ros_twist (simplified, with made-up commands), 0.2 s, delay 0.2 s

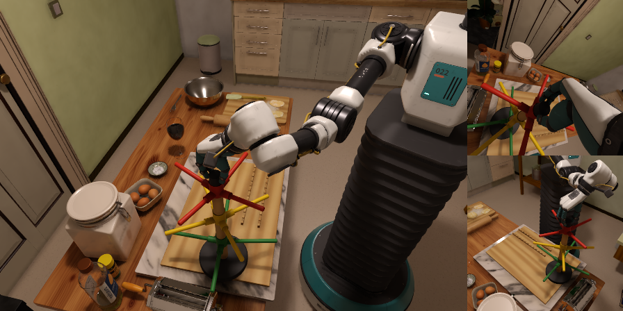R 618 -346 1175, -1 0 -100, -2 -100 0, 24, tips 13 26 125, 24 65 126, 6 65 125, -10 43 56, -22 42 51. Base. Camera 973 15 1712, -56 -47 -69, -62 78 -3

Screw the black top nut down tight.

twist: {linear: {x: 0.004, y: 0.000, z: -0.002}, angular: {x: 0.00, y: 0.00, z: 1.07}}
gripper: {position: 0.036}
thumb: {thumb_x: 0.001, thumb_y: -0.008, thumb_z: 0.001}
index: {index_x: 0.001, index_y: 0.011, index_z: 0.000}
middle: {middle_x: 0.002, middle_y: 0.020, middle_z: 0.001}
ring: {ring_x: 0.001, ring_y: -0.004, ring_z: 0.018}
little: {little_x: -0.001, little_y: -0.003, little_z: 0.009}
cmd_vel: {linear: {x: 0.000, y: 0.000}, angular: {z: 0.00}}
